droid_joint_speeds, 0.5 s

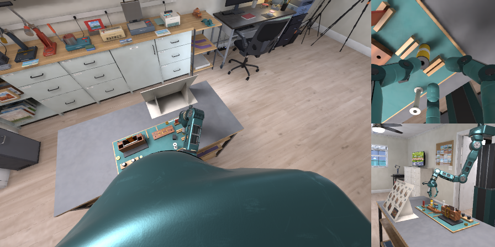R joints 32 12 97 31 -84 130, 456 -167 113, 0 0 -100, -93 -37 0, 38, tips 0 -27 152, 24 14 152, -24 14 153. Torso joints 841. Base. Camera 92 -24 858, 46 -18 -87, -35 -94 0

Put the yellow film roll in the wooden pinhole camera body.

[-0.06, 0.03, -0.06, 0.01, 0.01, -0.04, 0.75, 0.000, 0.000, 0.000, 0.000, 0.000, 0.000, 0.000, 0.000, 0.000, 0.000, 0.000, 0.000, 0.000]
